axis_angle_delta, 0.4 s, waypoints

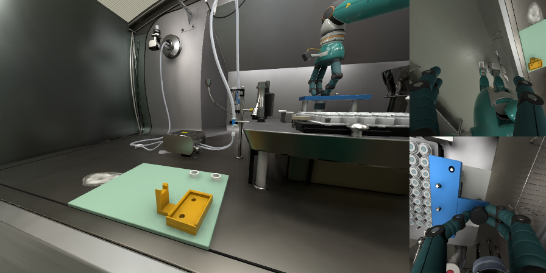R 237 -720 1148, 1 1 -100, 66 -75 0, 25, tips 0 -21 146, 12 21 147, -12 21 147. L 398 189 1248, 0 0 -100, 0 -100 0, 126, tips 0 75 145, 12 -74 147, -12 -74 147. Base. Head -45 12. Camera 174 -66 1091, 69 -69 -21, -71 -71 0

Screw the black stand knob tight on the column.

right position: 0.1 0.1 0.0; rotation: -0.01 0.01 -1.00 25.2; gripper: 0.7; thumb: 0.0 2.4 -1.4; index: 0.0 -1.9 -0.9; middle: 0.0 -1.9 -0.9
left position: -0.1 0.0 0.0; rotation: -0.19 0.83 0.53 0.2
base: 0.0 0.0 0.0
